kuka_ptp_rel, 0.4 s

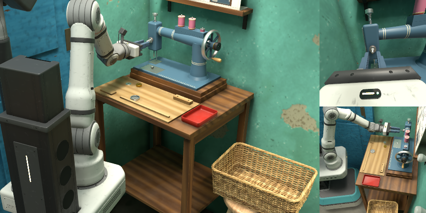R joints -15 13 124 -138 53 153, 667 42 166, 96 -29 -3, -29 -96 -1, 22. Torso joints 224. Base. Camera -974 -716 793, 82 34 -46, 39 -92 1

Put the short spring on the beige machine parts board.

PTP_REL {A1 1.40, A2 2.26, A3 -2.92, A4 -1.80, A5 -0.36, A6 0.98}
